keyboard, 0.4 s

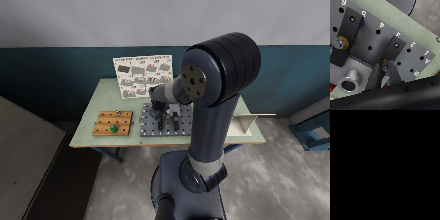R -30 595 348, 0 100 0, -67 0 -74, 18. Base. Head -1 55. Camera 694, 0 82 57, 100 0 0

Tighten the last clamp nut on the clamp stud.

> d1 z11
